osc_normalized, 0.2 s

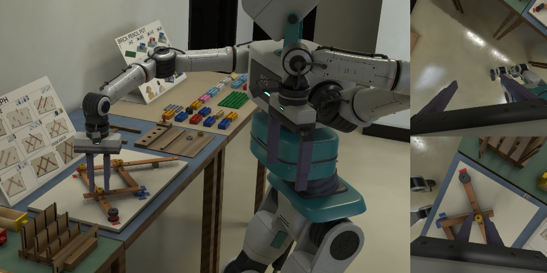R 594 -133 61, 0 0 -100, 93 -37 0, 32. L 282 403 321, 0 0 -100, 0 -100 0, 128. Base. Camera 924 1537 942, -34 -86 -39, -94 35 4

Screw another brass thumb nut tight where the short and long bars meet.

[0.000, 0.000, 0.000, -0.006, -0.009, 0.693, 0.51, 0.000, 0.000, 0.000, 0.000, 0.000, 0.000, -1.00, 0.000, 0.000, 0.000]
